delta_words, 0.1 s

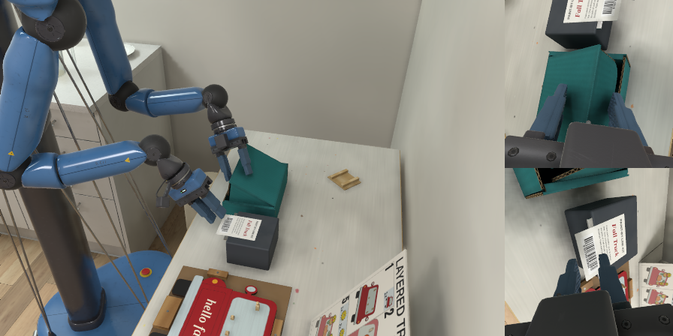R -93 749 838, 62 77 -15, 75 -64 -19, 26. L -40 737 995, 30 76 -58, -86 48 18, 54. Base. Camera 853, 0 59 81, 100 0 0

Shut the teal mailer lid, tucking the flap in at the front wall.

R right 0 L left 4 down 11 away 1 tipnear 1 tipright 4 close 1 B500500500
